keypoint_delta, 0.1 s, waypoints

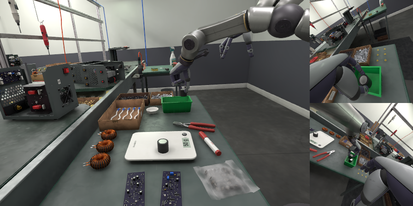R 390 74 864, 0 100 0, -97 0 25, 106, tips 16 -12 136, 28 115 137, 5 116 138, -18 116 134. L 124 221 835, 11 99 1, 55 -5 -83, 7, tips 16 -29 136, 24 -74 138, 6 -31 86, -11 -28 76. Camera 339, -2 32 95, 100 6 0

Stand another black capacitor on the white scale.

R500500500500500500500500500 L475493426496501511501500496t502491497i499509497m500501495r500500495
